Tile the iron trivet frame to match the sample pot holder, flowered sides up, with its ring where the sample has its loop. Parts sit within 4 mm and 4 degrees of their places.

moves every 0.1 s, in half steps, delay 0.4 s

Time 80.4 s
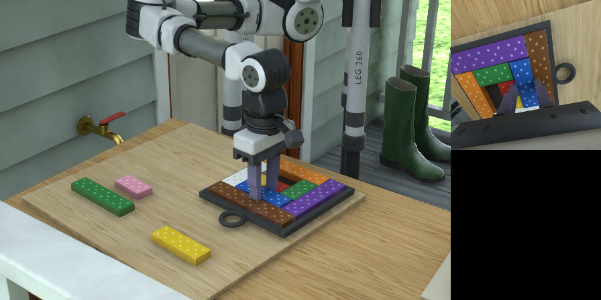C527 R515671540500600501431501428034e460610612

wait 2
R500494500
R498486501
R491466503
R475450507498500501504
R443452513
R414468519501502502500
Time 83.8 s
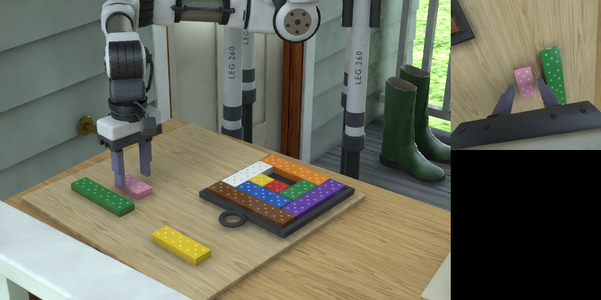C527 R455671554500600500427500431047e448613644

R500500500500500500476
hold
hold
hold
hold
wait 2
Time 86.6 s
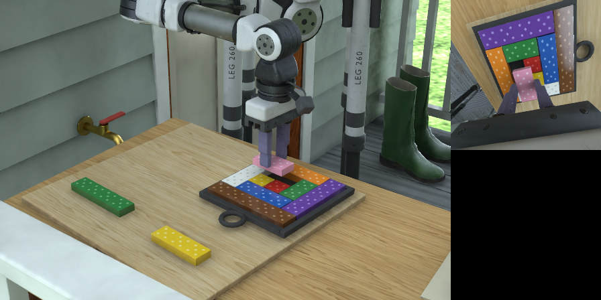C527 R521664556499600500431499428034e457604621

hold
R500502500
hold
hold
hold
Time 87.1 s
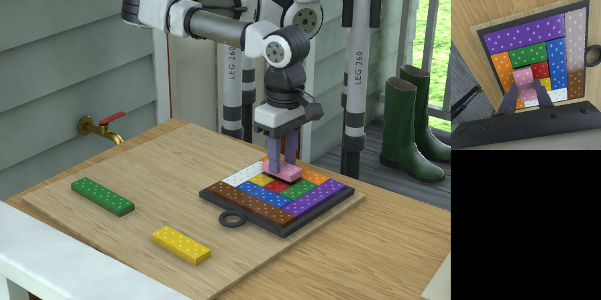C527 R524666557500600500431500428034e458605618

R500500500
R502504499
R502508499
R500508500
R501508502
R501508502
R500510500
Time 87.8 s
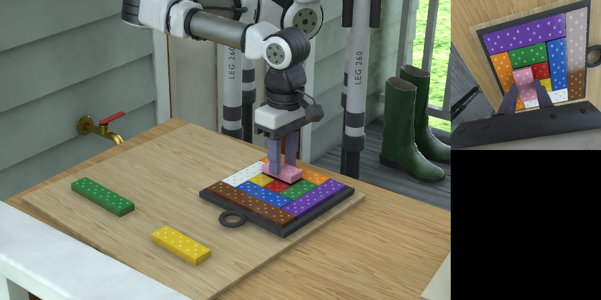C527 R524667557500600500431500428034e458605618

R499510498
R499508498
R500504500
R500502500
hold
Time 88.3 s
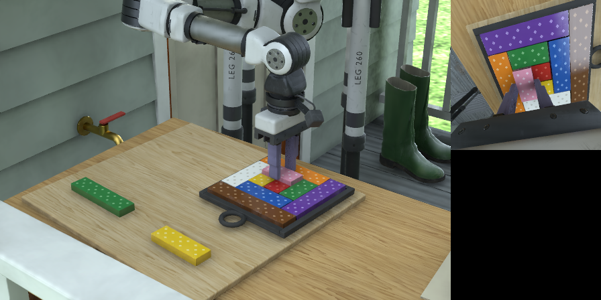C527 R524670557500600500431500428034e458606618

hold
R500502500500500500510
R500502500500500500509
hold
hold
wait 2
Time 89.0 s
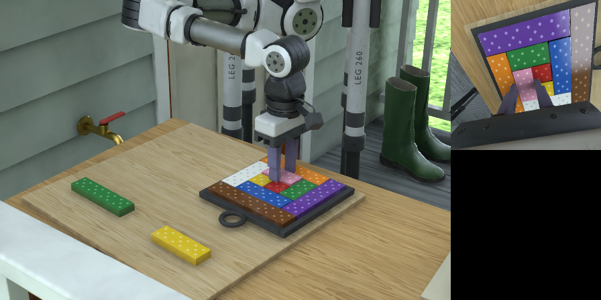C527 R524671557500600500431500428034e458607617

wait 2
R502496499
R502486499
R500462500
R499440503500500500540
R499418504500500500540
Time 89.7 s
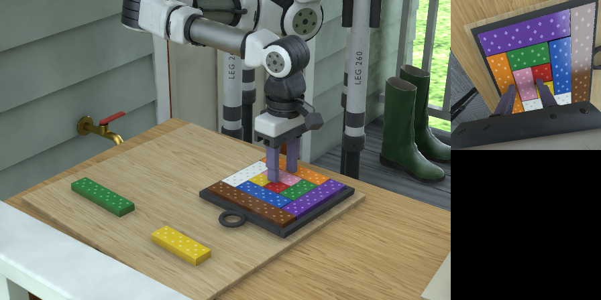C527 R524671557500600500431500428043e458607617

R501406510500500500540e506462511
R505404526500500500540
R507414546500500500540
R510436571500500500540
R511462587500500500532
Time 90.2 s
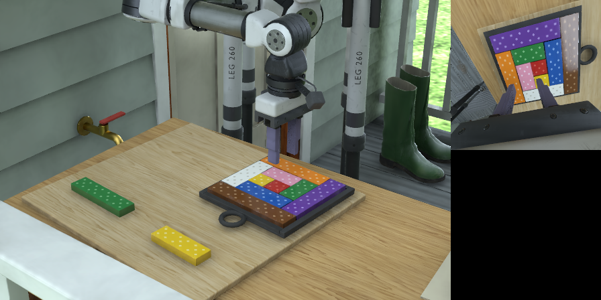C527 R524658557500600500431500428043e459601619

R510484592
R509496588
R508502571
R506502555
R505502532
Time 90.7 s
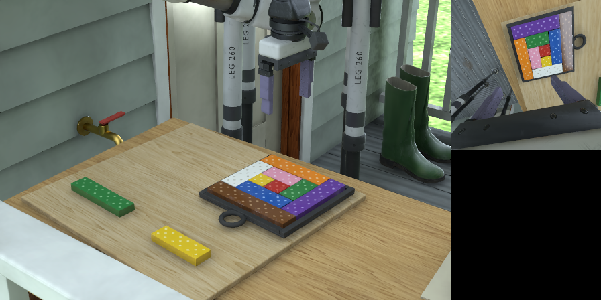C527 R526639571500600499431499428106e457592628

R503502516
R500502506
hold
hold
hold
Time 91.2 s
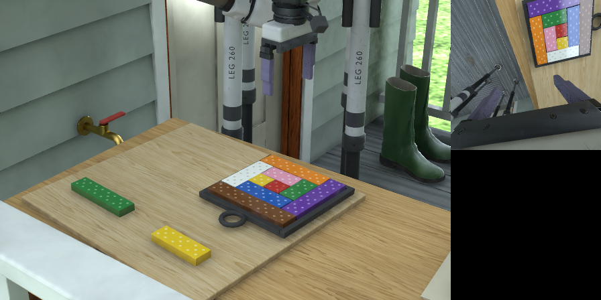C527 R528638588500600499431499428109e454592638

hold
hold
hold
hold
hold
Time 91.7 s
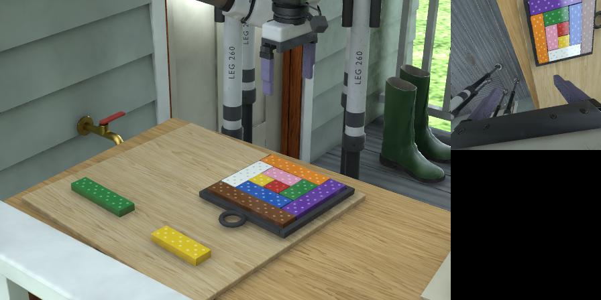C527 R528638589500600499431499428109e454592639

hold
hold
hold
hold
hold
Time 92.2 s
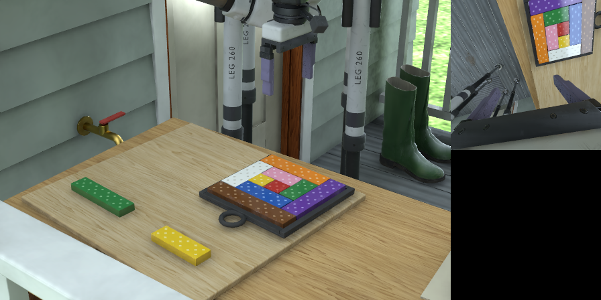C527 R528638589500600499431499428109e454592639

done
